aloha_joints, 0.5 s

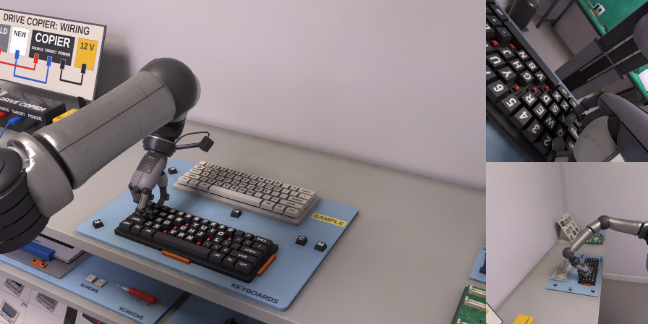R joints 105 14 45 72 144 86 36, 453 -64 31, 2 0 -100, -100 1 -2, 13, tips 15 21 91, 15 55 92, 5 37 53, -8 36 47. Torso joints 730. Base. Camera -289 -711 671, 75 45 -48, 50 -87 -2
[1.829, 0.252, 0.787, 1.265, 2.519, 1.493, 0.624, 0.16, 0.015, 0.021, 0.091, 0.015, 0.055, 0.092, 0.005, 0.037, 0.053, -0.008, 0.036, 0.047, 0.730, 0.000, 0.000, 0.000]

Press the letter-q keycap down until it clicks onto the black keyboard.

[1.850, 0.242, 0.794, 1.232, 2.498, 1.479, 0.616, 0.18, 0.014, 0.020, 0.091, 0.014, 0.058, 0.092, 0.005, 0.037, 0.061, -0.008, 0.033, 0.055, 0.730, 0.000, 0.000, 0.000]
